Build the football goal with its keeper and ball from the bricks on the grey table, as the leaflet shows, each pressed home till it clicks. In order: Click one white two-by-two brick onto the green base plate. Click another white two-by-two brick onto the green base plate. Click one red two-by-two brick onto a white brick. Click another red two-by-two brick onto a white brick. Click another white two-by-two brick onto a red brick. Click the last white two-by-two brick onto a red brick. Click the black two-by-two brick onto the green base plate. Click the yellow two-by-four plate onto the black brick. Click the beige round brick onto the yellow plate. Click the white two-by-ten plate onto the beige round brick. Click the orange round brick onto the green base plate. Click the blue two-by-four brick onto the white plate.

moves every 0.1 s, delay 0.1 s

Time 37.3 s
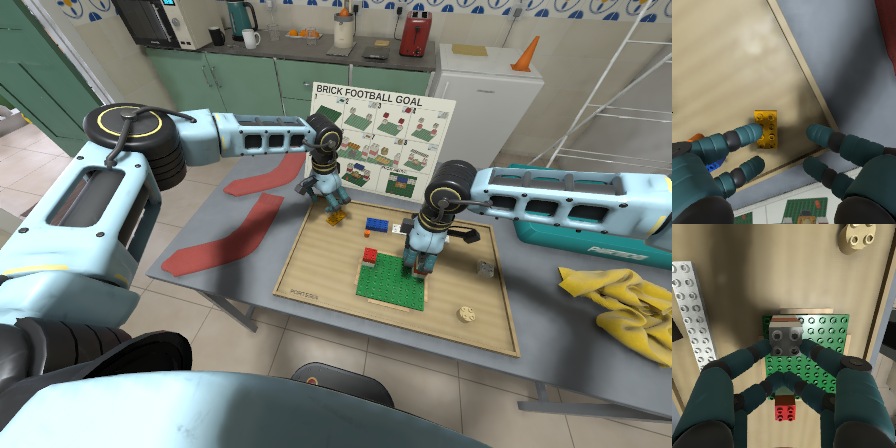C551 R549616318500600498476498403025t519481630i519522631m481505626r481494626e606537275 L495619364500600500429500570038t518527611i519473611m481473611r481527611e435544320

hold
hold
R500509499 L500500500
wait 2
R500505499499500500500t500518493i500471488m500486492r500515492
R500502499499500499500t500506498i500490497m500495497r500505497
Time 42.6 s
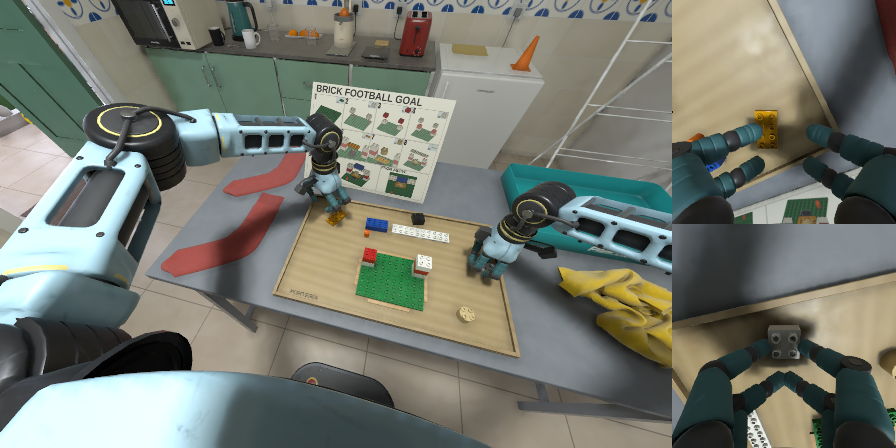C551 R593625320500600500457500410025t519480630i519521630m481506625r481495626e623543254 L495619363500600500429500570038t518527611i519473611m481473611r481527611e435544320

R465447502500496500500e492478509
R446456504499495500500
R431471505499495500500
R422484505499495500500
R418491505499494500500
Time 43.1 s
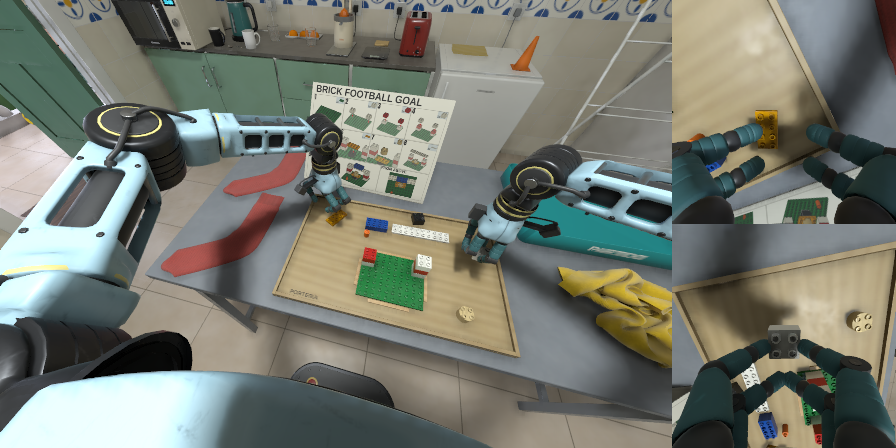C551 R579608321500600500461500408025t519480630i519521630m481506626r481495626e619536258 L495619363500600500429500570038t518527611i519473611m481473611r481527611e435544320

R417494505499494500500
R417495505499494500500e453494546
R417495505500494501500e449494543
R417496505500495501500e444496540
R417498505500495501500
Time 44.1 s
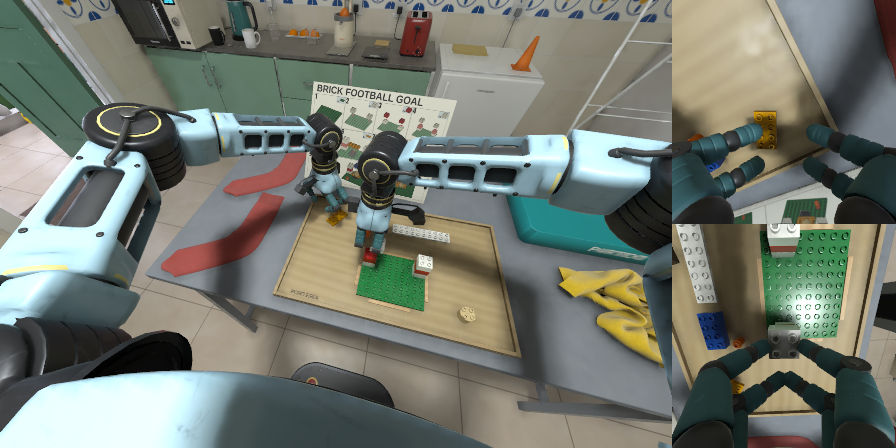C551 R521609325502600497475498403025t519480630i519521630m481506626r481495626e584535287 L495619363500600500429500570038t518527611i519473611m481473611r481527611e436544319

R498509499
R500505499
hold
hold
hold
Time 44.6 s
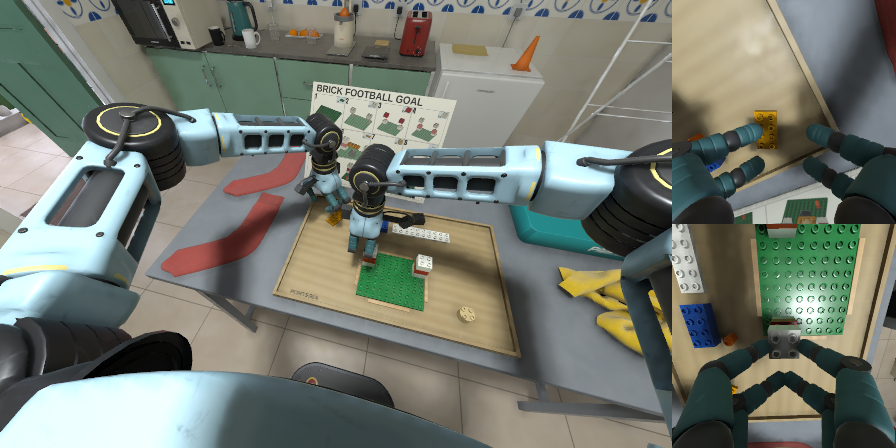C551 R519614325501600498475498403025t519480630i519521630m481506626r481495626e581537289 L495619363500600500429500570038t518527611i519473611m481473611r481527611e435544320

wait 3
R501500498
hold
hold
R501499499
hold
hold
R501500499
R501501499
hold
R500501499
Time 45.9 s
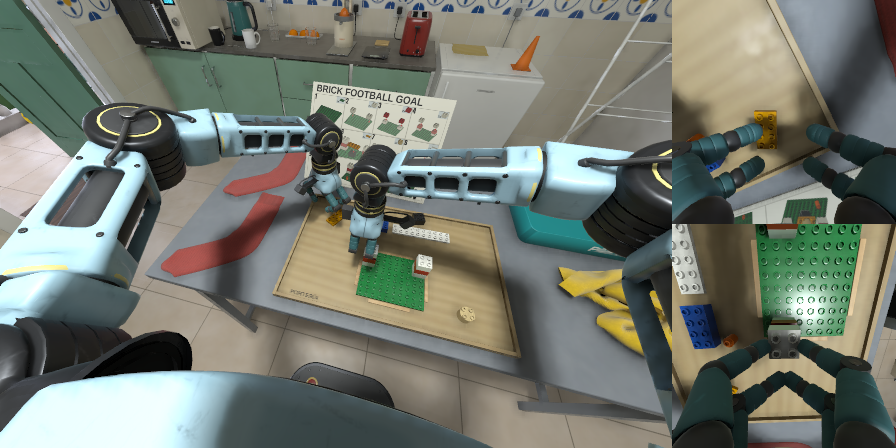C551 R519614325501600498475498403025t519480630i519521630m481506626r481495626e582537288 L495619363500600500429500570038t518527611i519473611m481473611r481527611e435544320

hold
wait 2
R500500498501499501500
R500500497501498501500
R500502498
R501503498500499501500
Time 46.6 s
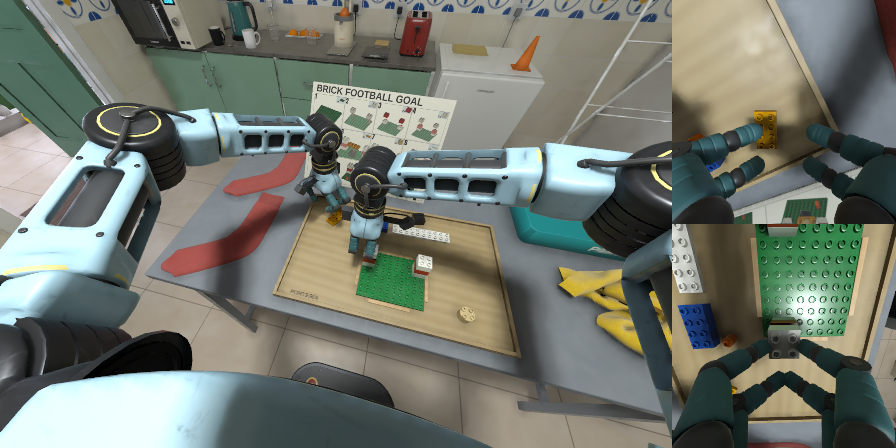C551 R519614325500600498476498403025t519480630i519521630m481506626r481495626e582538288 L495619363500600500429500570038t518527611i519473611m481473611r481527611e435544319

R501506499
R501507499500500501500
R501510499500500501500
R501512499500500502500
R501511499
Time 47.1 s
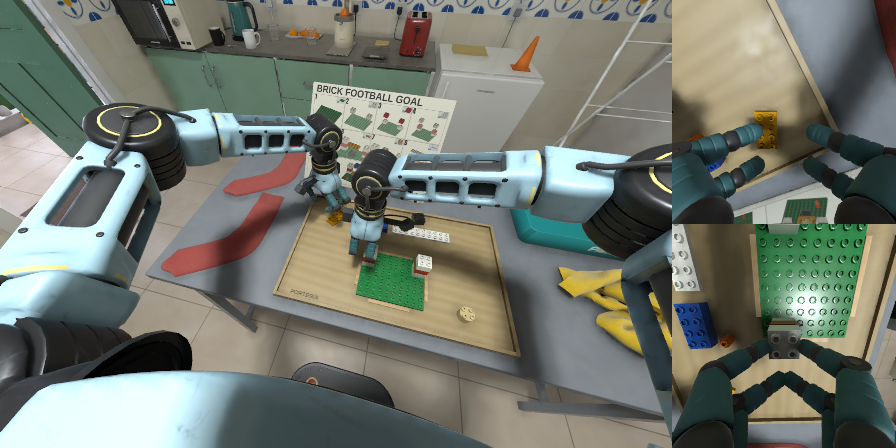C551 R519616325499600499477498403025t519480630i519521630m481506626r481495626e583539289 L495619363500600500429500570038t518527611i519473611m481473611r481527611e435544320

hold
hold
hold
R500505499500500500500t500512496i500481493m500491495r500509495
R500502499500500499500t500499500i500499500m500501500r500501500
R500500499t500498500i500502500m500502500r500498500
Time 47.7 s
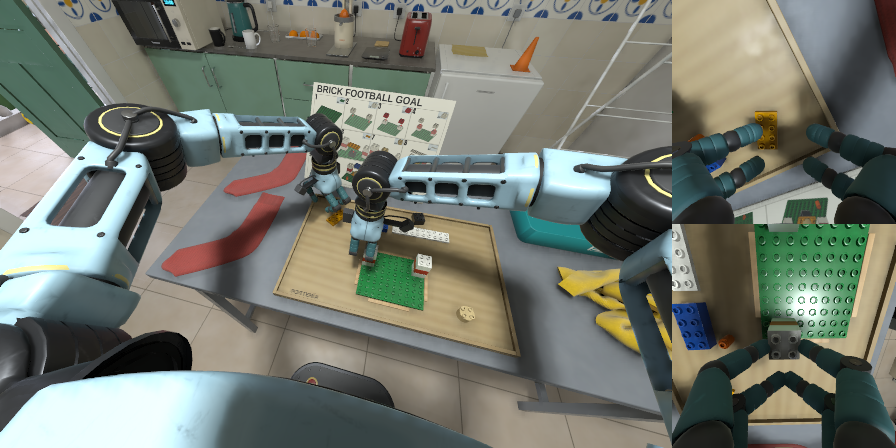C551 R519616326499600499477498403025t519480630i519521630m481506626r481495626e583539289 L495619364500600500429500571038t518527611i519473611m481473611r481527611e436544320

R500498499t500496500i500504500m500504500r500496500
R500492499t500492500i500507500m500513502r500485502
R502483499500502501500t500497501i500502500m500510503r500489503
R509470505501510502500t500495501i500505501m500516504r500483504
R519461513502521504500m500512503r500487503
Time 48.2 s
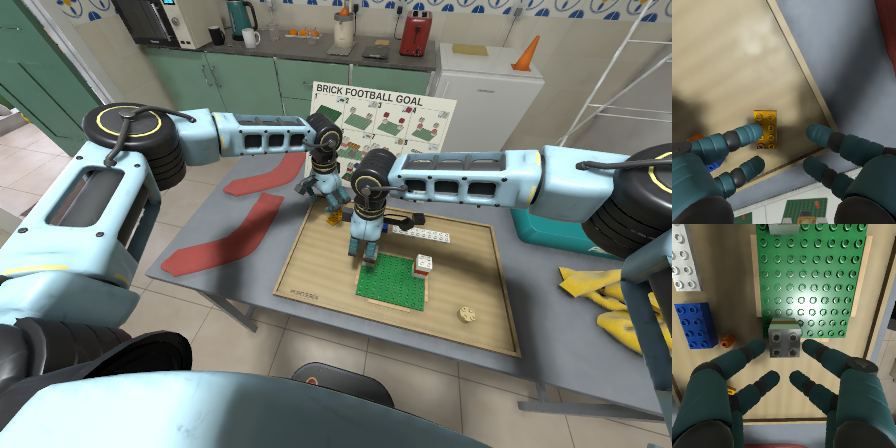C551 R519615325500600498476498403038t519473630i519527630m481516627r481485628e582538288 L495619363500600500429500570038t518527611i519473611m481473611r481527611e435544319

R533467525503532505500m500510502r500489502
R545481534503539506500i500501500m500506501r500493501
R553497540504543505500m500504501
R556508543505545505500
R556512544506545504500t499499500
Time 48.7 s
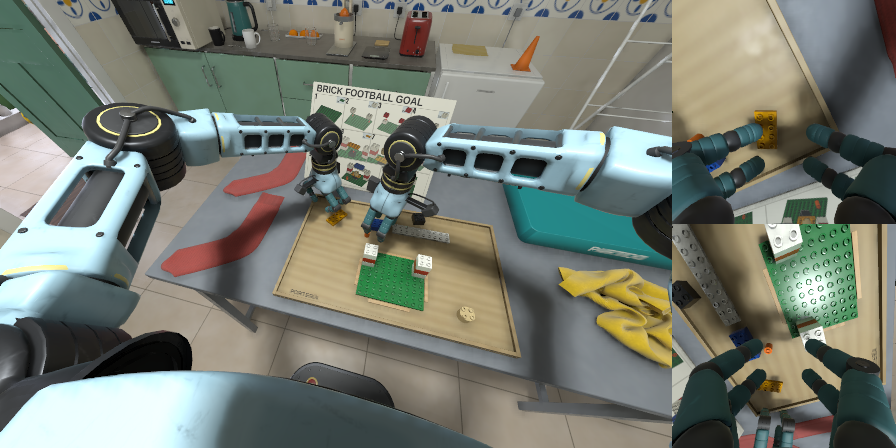C551 R531605335493600503440499420043t519471631i519530631m481528631r481471631e591534284 L495619363500600500429500570038t518527611i519473611m481473611r481527611e435544320

R556514544507545504500e511507496
R556514544507545502500
R556515543508545501500
R551516540507542501500
R544517534507536500500
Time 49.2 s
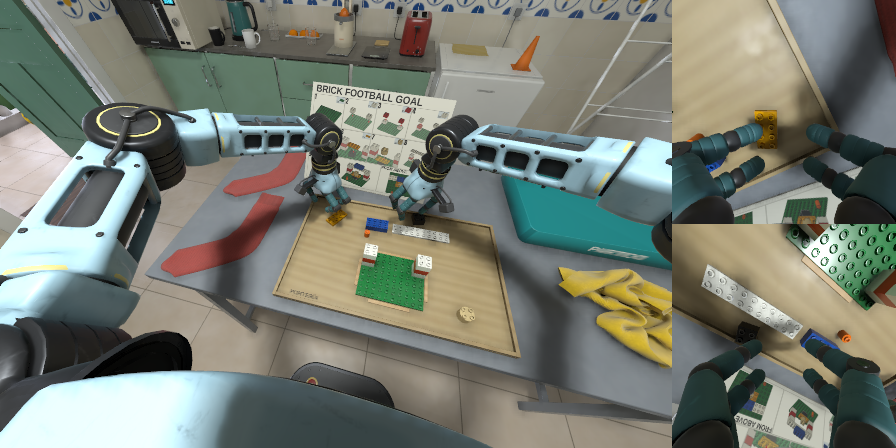C551 R553610354494599515405499469044t518470631i519530631m481530631r481471631e596537282 L495619363500600500429500570038t518527611i519473611m481473611r481527611e435544320

R530515523505525500500
R516512512
hold
hold
hold
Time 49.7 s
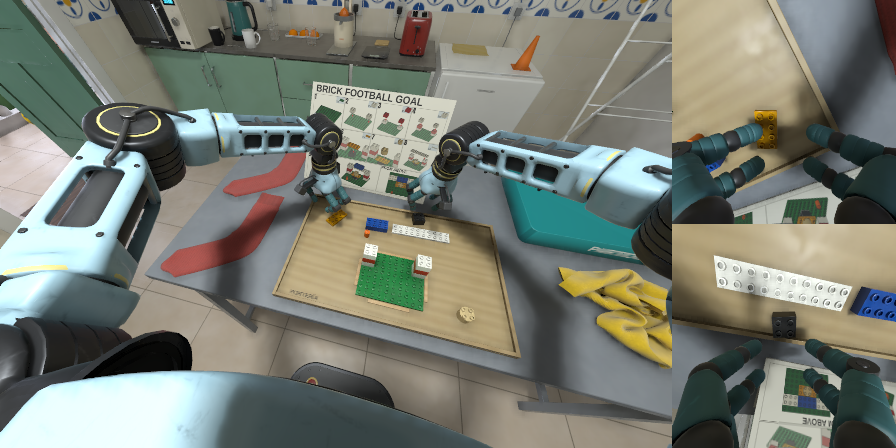C551 R565616363500598521400499503044t518470631i519530631m481530631r481471631e595541283 L495619363500600500429500570038t518527611i519473611m481473611r481527611e435544319

R499500499
hold
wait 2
R499512498500499499500
R498524498500498499500
R498529498
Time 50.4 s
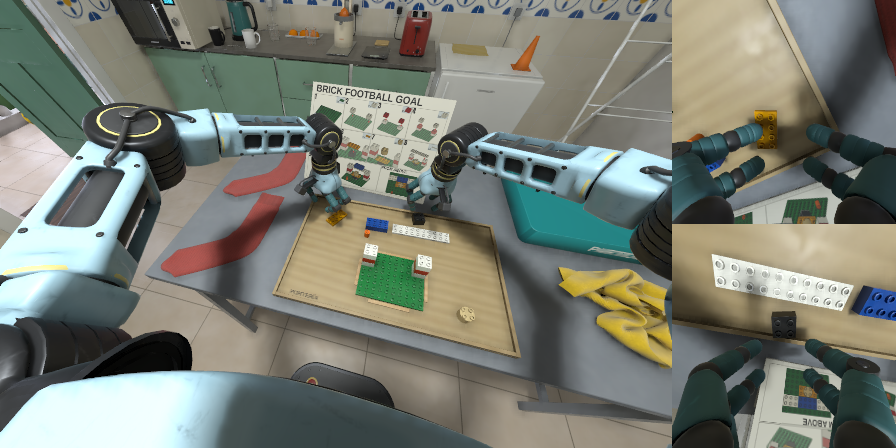C551 R565616363500598522400500503044t518470631i519530631m481530631r481471631e595542284 L495619363500600500429500570038t518527611i519473611m481473611r481527611e435544319

R498525499
R499516499
Rt500506500i500494500m500494500r500505500
R500504498t500512500i500488500m500488500r500511500
Rr500511500
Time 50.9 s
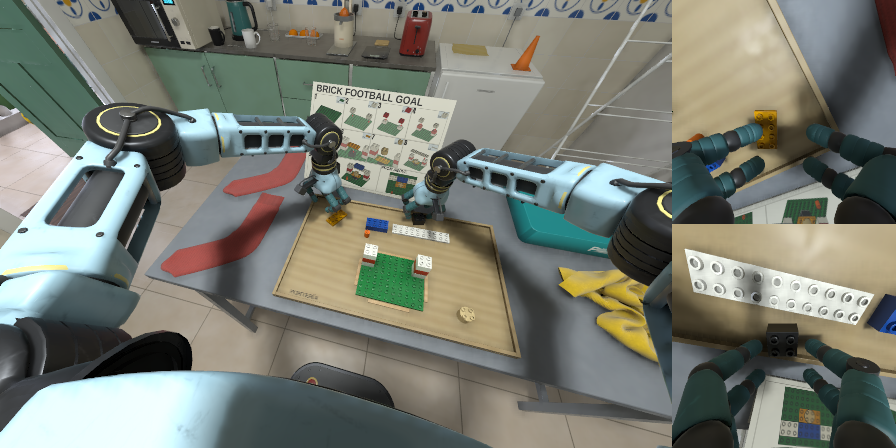C551 R564625363500598522400500501042t518471631i519529631m481529631r481471631e593546285 L495619363500600500429500570038t518527611i519473611m481473611r481527611e435544319

Rt500503500i500494499m500494499r500506499
Rt500509497i500483494m500485494r500515495
Rt500518492i500471486m500474487r500525488
R500499499t500521491i500468484m500473486r500527486
Rt500522491i500467484m500480489r500520489
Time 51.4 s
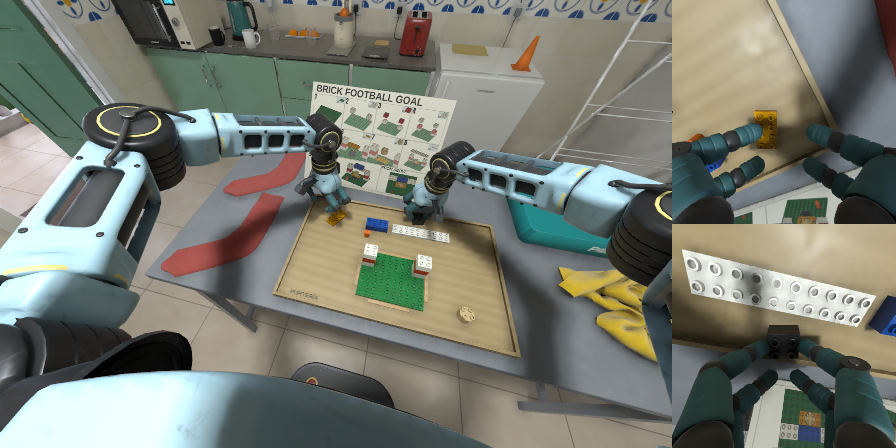C551 R564626363500598522400500501026t518479631i519521631m481509627r481490627e593546285 L495619363500600500429500570038t518527611i519473611m481473611r481527611e435544319

Rt500521492i500468485m500486493r500514493
Rt500520493i500469486m500488494r500513494
Rt500519493i500470486r500512494
R499493497t500522490i500465482m500484490r500517490
R497483494t500523490i500464481m500482489r500519489
R491472484500492500500i500463481
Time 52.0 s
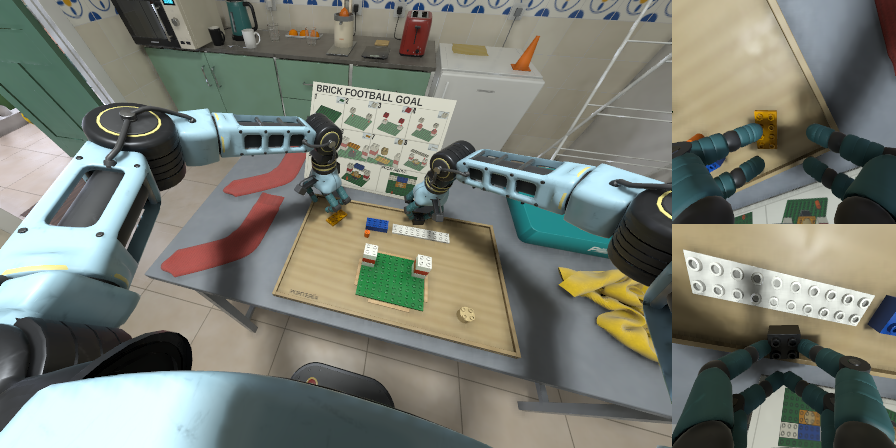C551 R564625363500598522400500501025t518480630i519521631m481505625r481494626e593546285 L495619363500600500429500570038t518527611i519473611m481473611r481527611e435544319

R483466471500478500500i500463480
R475466458499465500500
R470469450499458500500
R467472446499455500500
R466474444498454500500
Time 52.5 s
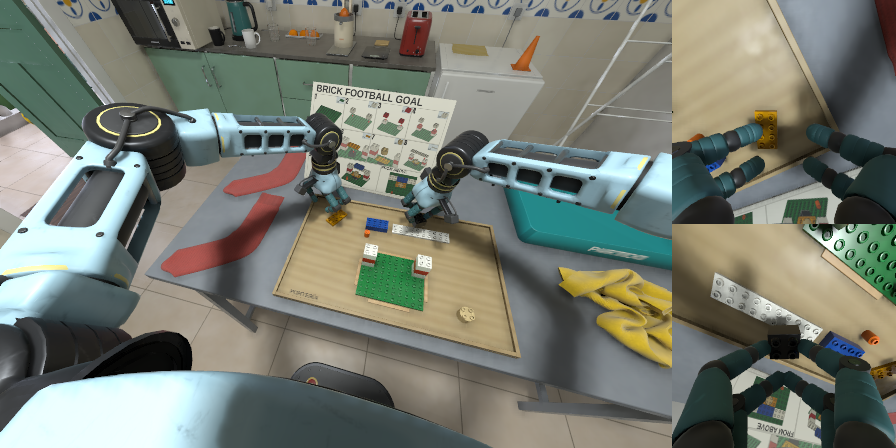C551 R556613350493598521406501467025t518480630i519521631m481505625r481495626e601538279 L495619363500600500429500570038t518527611i519473611m481473611r481527611e435544320

R465475444498453500500e514488485
R465476443498453500500e511489487
R465478443498453500500
R465482442498453500500
R467497447498459500500
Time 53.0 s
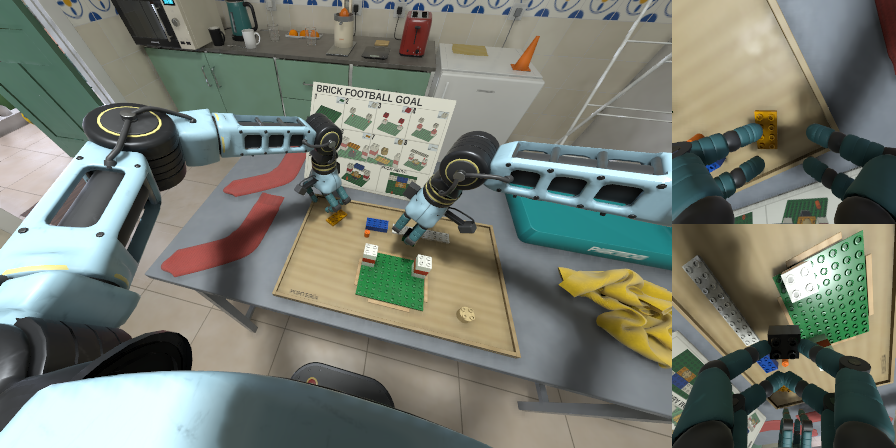C551 R542604328483598512443501418025t518480630i519521631m481505625r481495626e607533272 L495619363500600500429501570038t518527611i519473611m481473611r481527611e435544320

R472522454498468500500
R479543467498480500500
R488554480499489501500
R494549490
R498534495e495514507
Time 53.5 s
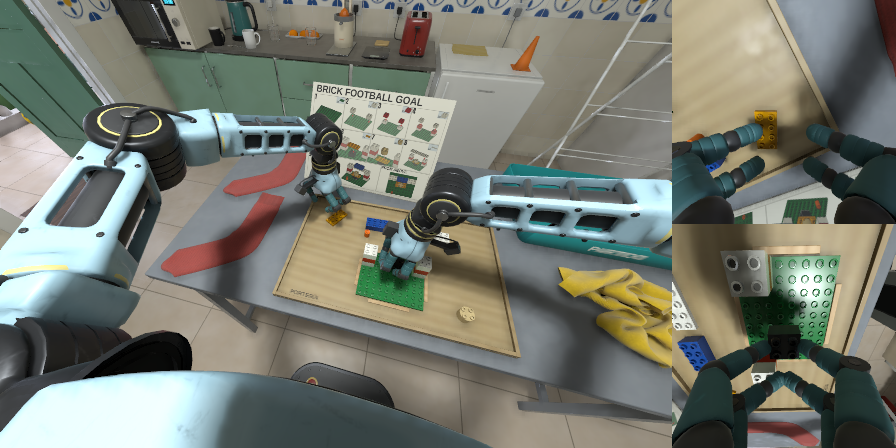C551 R533615314481598504476499403025t518480630i519521631m481505625r481495626e607537274 L495619363500600500429500570038t518527611i519473611m481473611r481527611e435544320

R500520497500500500500
R500510498
hold
R500502499
hold
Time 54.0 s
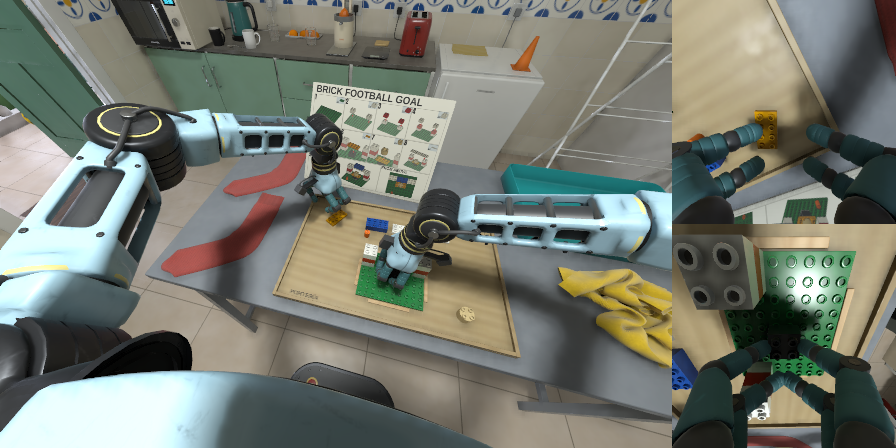C551 R533622313480598504476499403025t518480630i519521631m481505625r481495626e606541276 L495619363500600500429500570038t518527611i519473611m481473611r481527611e435544320

hold
hold
R500500499
R500501499
hold
R500501499
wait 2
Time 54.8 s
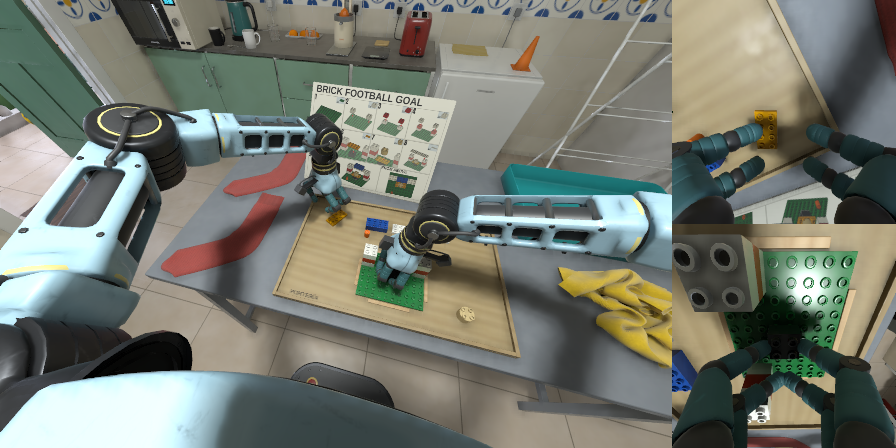C551 R533623313480598504476499403025t518480630i519521631m481505625r481495626e606541276 L495619363500600500429500570038t518527611i519473611m481473611r481527611e435544320

hold
R500499500500500501500
R501499500500501501500
R501500500
hold
R500502499
R500503499
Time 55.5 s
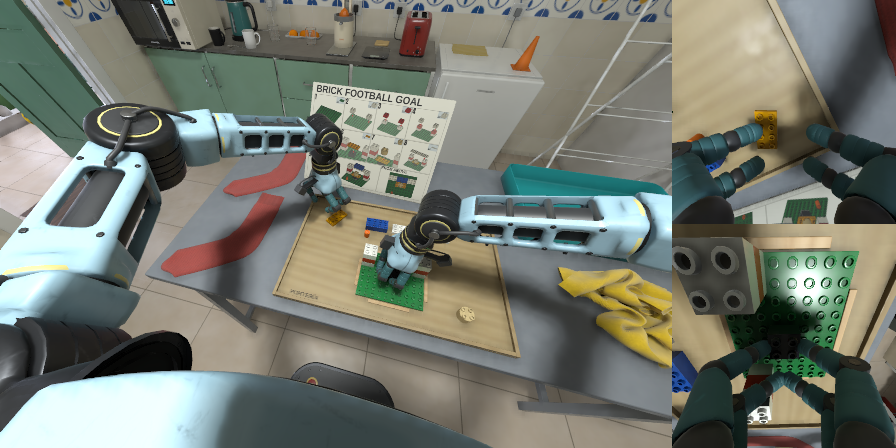C551 R533623313480598504475499403025t518480630i519521631m481505625r481495626e606541275 L495619363500600500429500570038t518527611i519473611m481473611r481527611e435544320

R500505499501500501500
R500507499
R500510499
R500512499500500501500
R501511499
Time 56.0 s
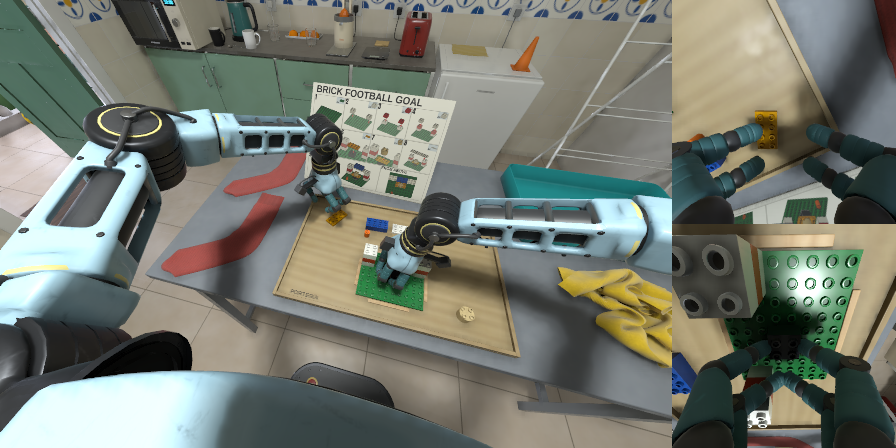C551 R533625314479598505475499403025t518480630i519521631m481505625r481495626e607542276 L495619364500600500429500570038t518527611i519473611m481473611r481527611e435544320

hold
R500509499500500501500
hold
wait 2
R500505499500500500500t500512496i500480493m500490495r500510495 L508499498
R500501499t500499500i500500501m500499500r500499500 L516500496
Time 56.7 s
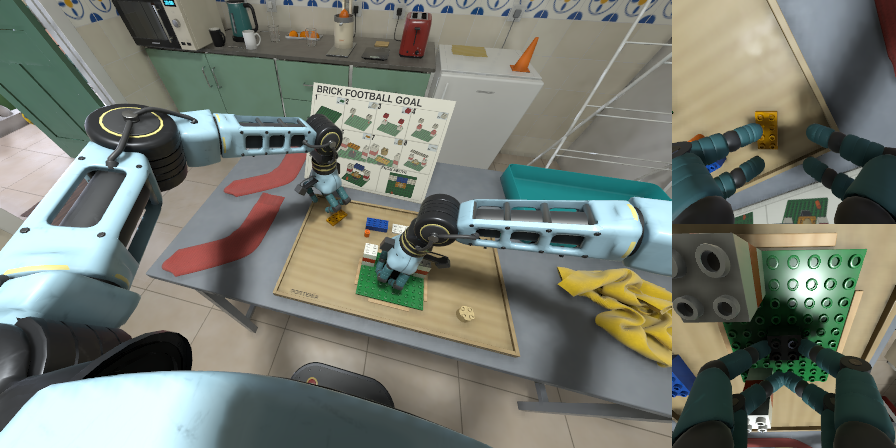C551 R534625314479598505475499403024t518480630i519521630m481505625r481495626e607543276 L495619364500600500429500571038t518527611i519473611m481473611r481527611e436545320

R500499499t500498500i500502500m500502500r500498500 L521504495
R500497499500500500500t500496500i500504500m500504500r500496500 L521509495
R500492499t500492500i500507499m500514502r500487502 L515510495
R500485498t500497501i500501500m500511503r500490503 L508509496
R502469497500501499500t501494501i500505500m500516504r500484503
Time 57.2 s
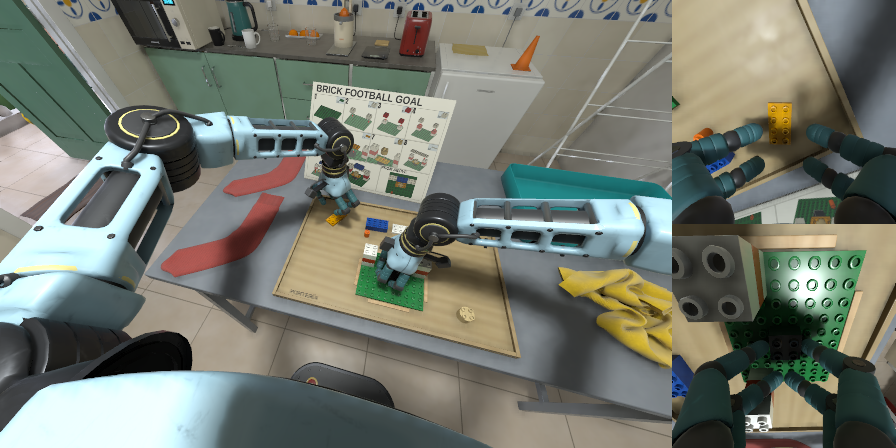C551 R533625314479598504475499403034t518476630i519526631m481510626r481490627e606542275 L502621362500600499429500570038t518527611i519473611m481473611r481527611e440546320

R507455494499502497500t501497501i500502501m500513503r500487503
R521451486499504495500m500511502r500489502
R533456479498505494500i500501500m500507501
R530471480498505495500
Rr500498500
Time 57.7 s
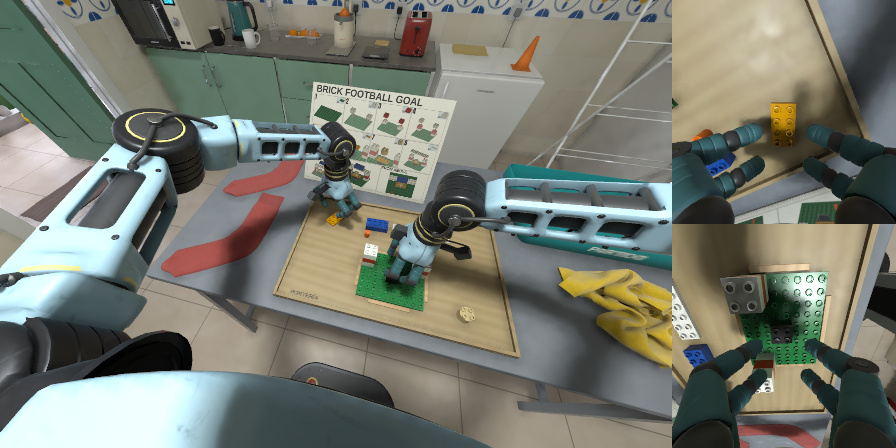C551 R539610311483598505472500404043t519470631i519530631m481527631r481472631e611535269 L502623362500600500429501570038t518527611i519473611m481473611r481527611e441546320

Rm500502500
hold
R500499500
L499500499
hold
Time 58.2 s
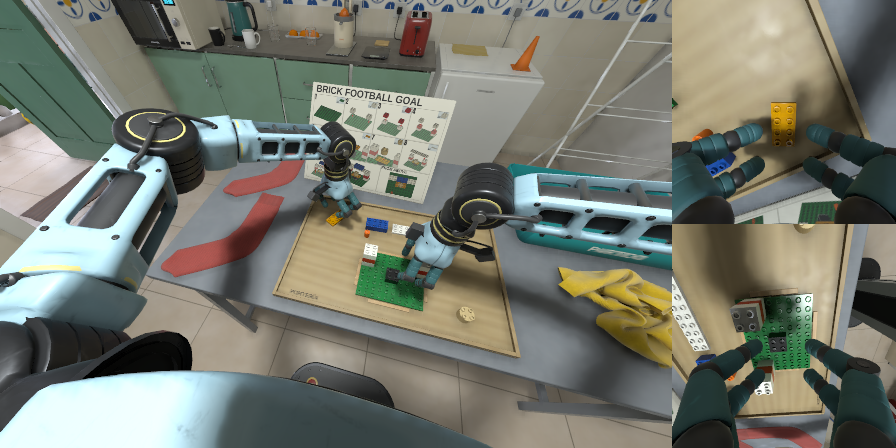C551 R543606308486599504469499405043t519470631i519530631m481530631r481470631e614534266 L502623362500600500429500570038t518527611i519473611m481473611r481527611e441546320

R504500496e501497497 L500502499
R520501487499502497500 L500513499
R539502476499504495500 L500526499
R555504466498506493500 L500530498
R561508462497507492500 L500527498
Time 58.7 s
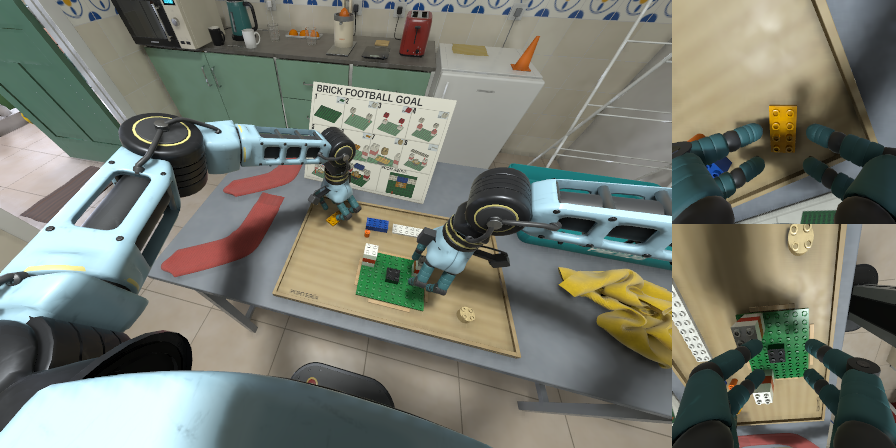C551 R551606304489599504467500406043t519470631i519530631m481530631r481470631e617533261 L503628362500600499429501571038t518527611i519473611m481473611r481527611e442548321

R557521464497507491500 L500517499501500500500
R547533470496507491500 L499510499t500497498i500503498m500503498r500497498
R531538479e508514484
R516534488 L499503500t500497498
R506523495 Lt500497499i500503499m500504499r500496499
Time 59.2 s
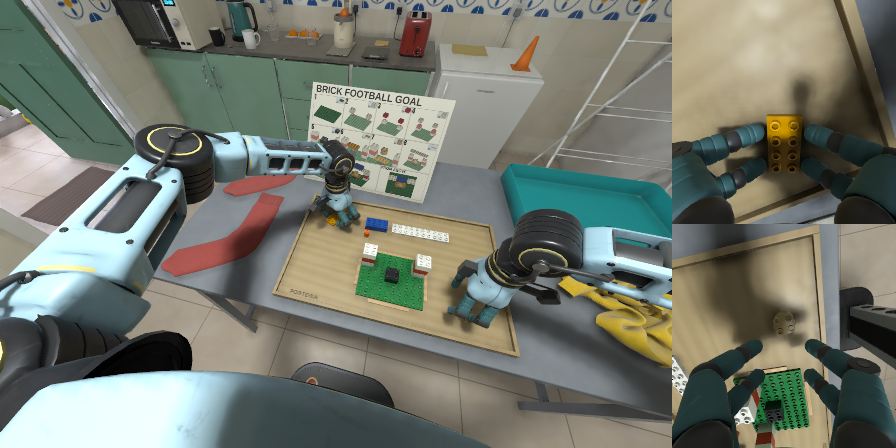C551 R570616293499600500459500409043t519470631i519530631m481530631r481470631e626539245 L502634362500600500429500571033t518525610i519475610m481476610r481525610e443552321

L499501499t500495500i500504500m500505500r500495500
Lt500495500i500505500m500505500r500495500
Lt500495500i500505500m500505500r500495500
L499499499t500499499i500501499m500501499r500499499
Lt500498498i500503497m500503497r500497497
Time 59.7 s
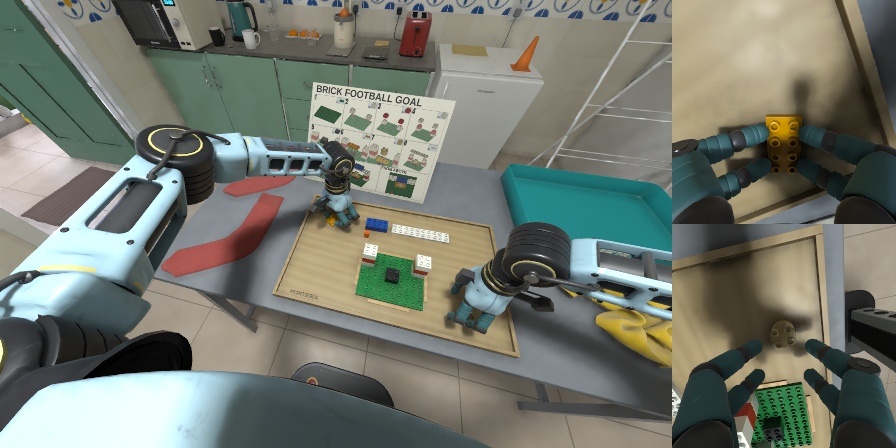C551 R571621292500600500458500409043t519470631i519530631m481530631r481470631e626540245 L502634362500600500429500571024t518520610i519480610m481480610r481520610e443552321

Li500504497m500504497r500496497
Lt500497499i500505498m500505498r500495498
hold
Li500504499r500496499
Lt500498499i500504498m500504498r500495498
Lt500497498i500505497m500505497r500495497
R498500500 Lr500494497
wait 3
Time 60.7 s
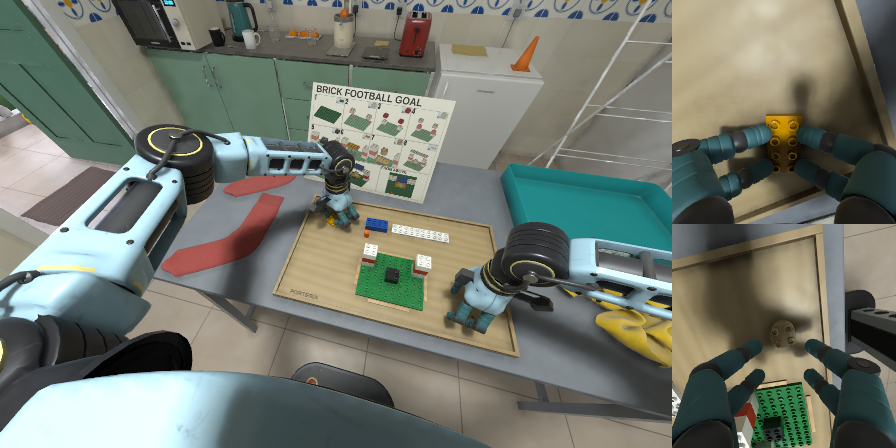C551 R571621292500600500458500409043t519470631i519530631m481530631r481470631e626540246 L502634362500600500429500570020t518518608i519482608m481482608r481518608e443552321

hold
Rt500498501i500502501m500502501r500498501
Rt500489503i500511503m500510503r500489503
Rt500477503i500524503m500523503r500476503
Rt500469500i500529501m500530501r500472501
Ri500528498m500528498r500472498
Rt500484497i500518497m500518497r500482497
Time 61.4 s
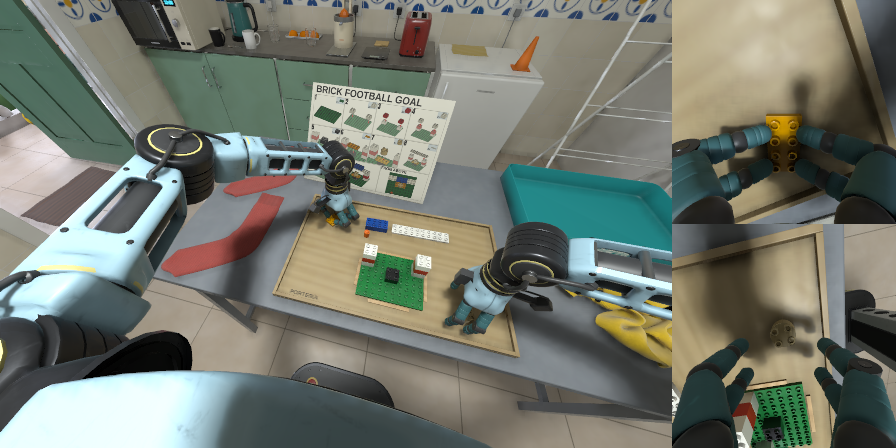C551 R571621292500600500458500409083t519449634i519548634m481548634r481452634e626540246 L502634362500600500429500570020t518518608i519482608m481482608r481518608e443552321

hold
Rt500497499
hold
R499502499t500512500i500489500m500489500r500511500 L499497499
R499507499 L500490499
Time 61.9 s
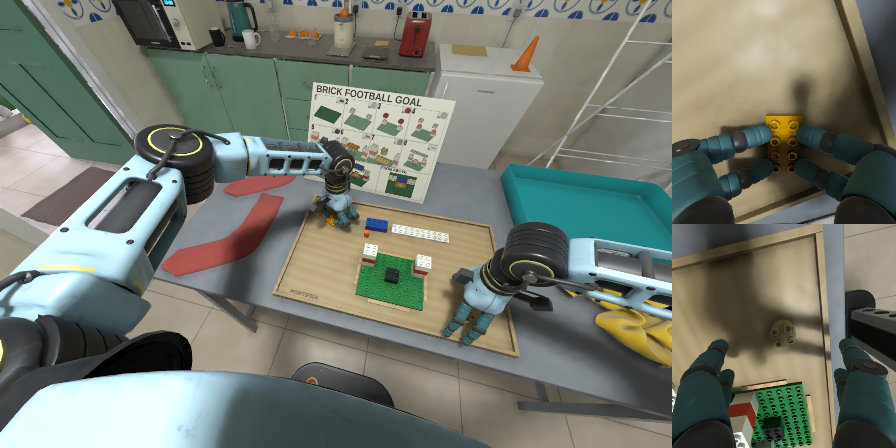C551 R571621292500600500458500409112t519434631i519566632m481566631r481434632e626540246 L502634362500600500429500570020t518518608i519482608m481482608r481518608e443552321

R499509499t500511499i500490499m500489499r500510499 L505477491500506500500
Rt500510499i500491499m500491499r500509499 L514462478500516500500
Rt500511499i500491499m500490499r500510499 L525456462500526500500
Rt500512493i500489498m500489496r500511497 L535459447500532500500e508475499
Rt500513486i500489492m500488490r500512491 L542466438500535500500
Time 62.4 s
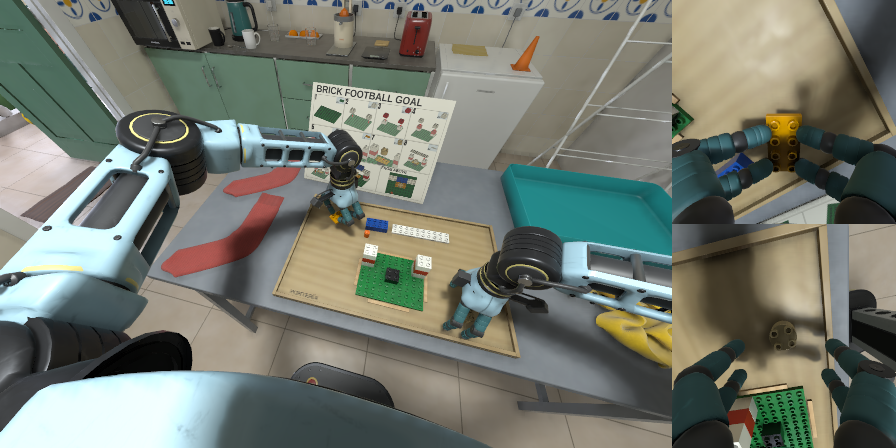C551 R571623292500600500458500409080t519454631i519550631m481549631r481451631e626541246 L507623355500600501442500582020t518518608i519482608m481482608r481518608e442547321

Rt500516483i500487486m500484485r500515485 L545472433500536501500
Rt500512487i500484483m500484484r500516484 L546475431499536501500
Rt500506494i500487486m500491490r500512487 L546476430499536501500
Rt500502497i500495494m500495494r500505494 L546483431499536500500
Rt500500499i500501500m500501500r500499500 L545497433499537500500
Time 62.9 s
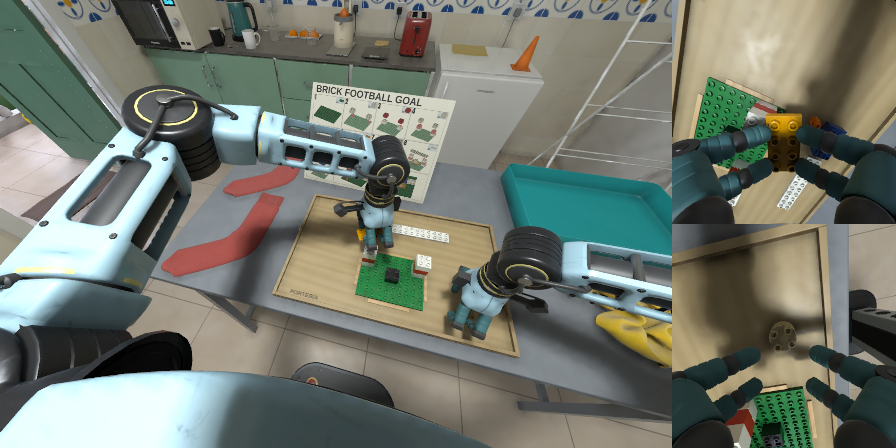C551 R571623292500600500458500409042t519472613i519529614m481529614r481471614e626541246 L526612329500600501487499599020t518518608i519482608m481482608r481518608e450539320

Rt500503499i500498501m500497499r500502500 L537517444499532500500
Rt500501500i500499500m500500499r500500499 L524536462499525499500
Rt500502499i500496498m500496498r500504498 L511541481500515499500
Rt500503498i500493496m500494497r500506497 L503533492500508499500
Rt500504498i500492496m500492497r500508497 L499520498
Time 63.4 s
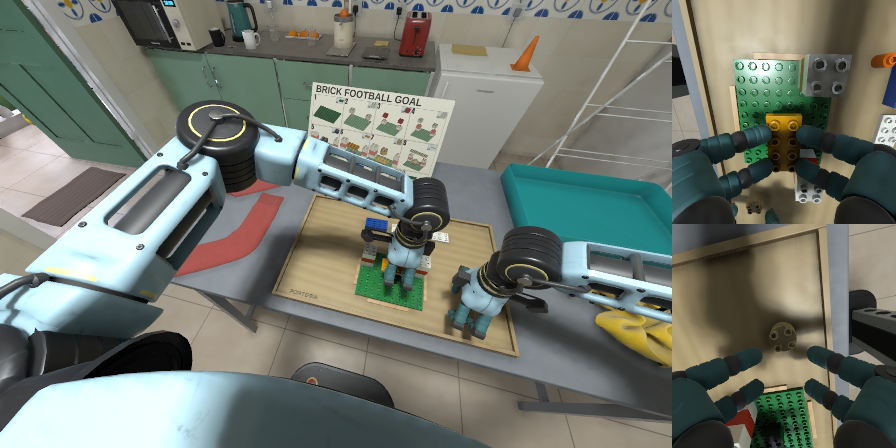C551 R570623292500600500458500409038t519474612i519528614m481527613r481473613e625541247 L537621313499600500523500597020t518518608i519482608m481482608r481518608e464543319

Rt500498501i500501499m500501500r500499500 L499510499
L499505499
Rm500505501r500495501
hold
Ri500501500
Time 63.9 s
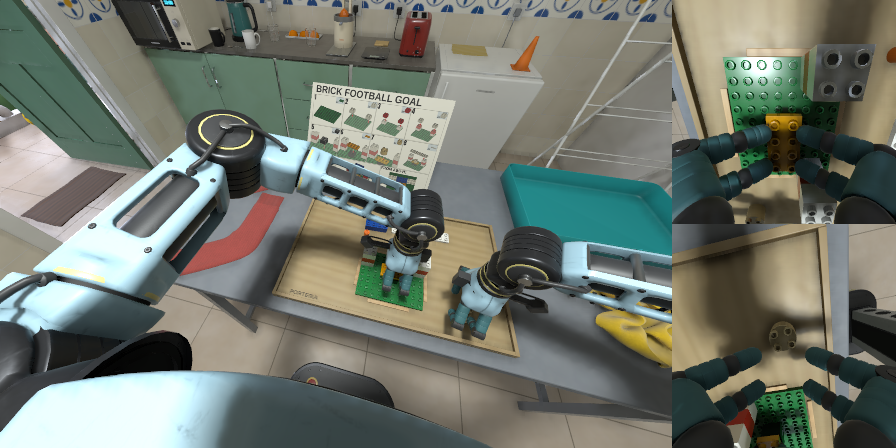C551 R570623292500600500458500409038t519473612i519527612m481527612r481473612e626541247 L538625312500600500525500597020t518518608i519482608m481482608r481518608e465546318

hold
hold
L499501500
hold
L499502499
L499501499
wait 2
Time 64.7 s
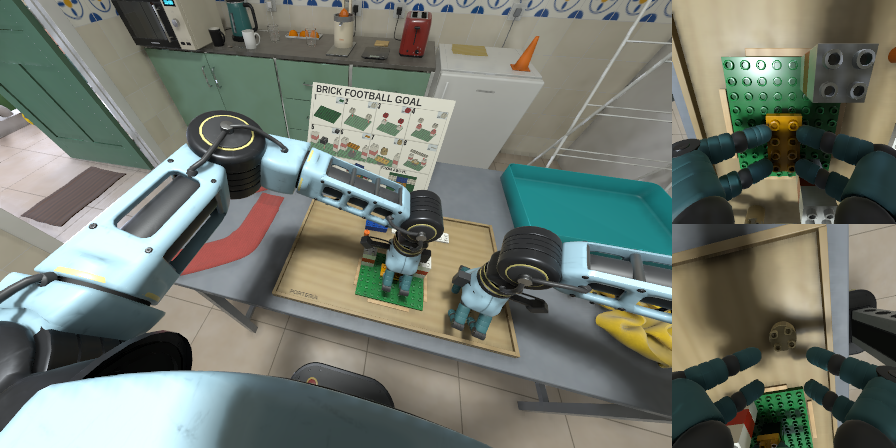C551 R570623292500600500458500409039t519472612i519528612m481527612r481473612e626541247 L538625312500600500525500597020t518518608i519482608m481482608r481518608e465546318

L498500500
L497500501499500500500
L497501501
L498501500
L499503499
L499504499
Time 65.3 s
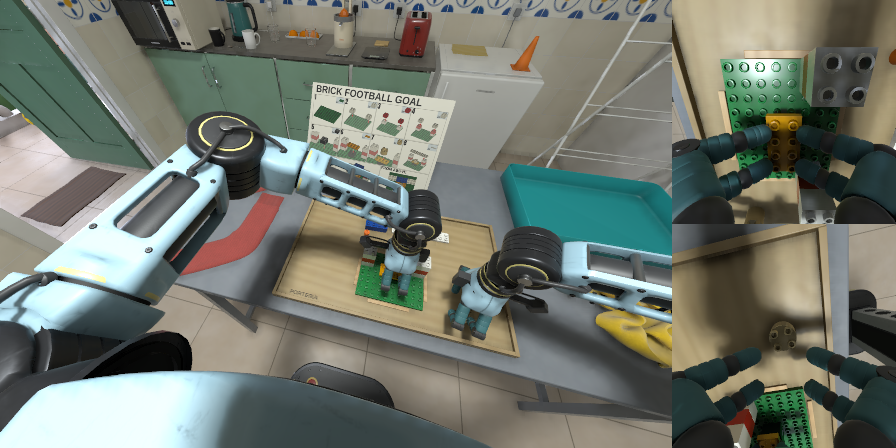C551 R570623292500600500458500409039t519472612i519528612m481527612r481473612e626541246 L537626313500600500525500597020t518518608i519482608m481482608r481518608e465547319

L499506499
L499507499500500499500
L499509499
L499511499
L499510499
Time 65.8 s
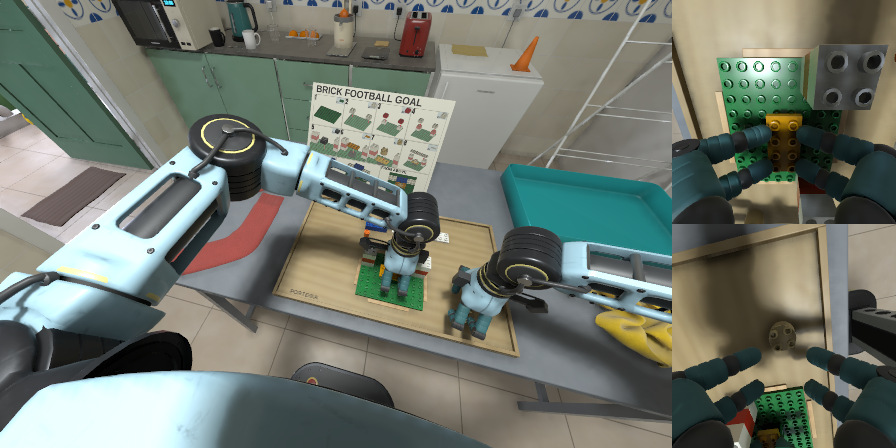C551 R571623292500600500458500409039t519472612i519528612m481527612r481473612e626541247 L537628313500600500525500597020t518518608i519482608m481482608r481518608e465548319

R500500500
hold
hold
R502512500e501510500 L499505499t500499500i500503499m500503499r500497499
R503524500e500516503 L499501499t500501500i500501500m500500501r500500501
